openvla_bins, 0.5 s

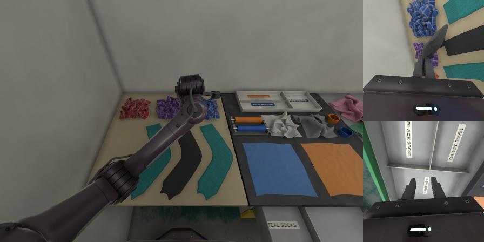R 503 433 423, 17 63 76, -18 -74 65, 36. L 34 -93 652, 3 3 100, -21 98 -2, 4. Base. Head 0 49. Camera 1466, 0 -66 -75

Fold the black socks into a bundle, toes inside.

128 128 128 128 128 128 83 128 169 127 114 125 131 9 128 128 128 128 128
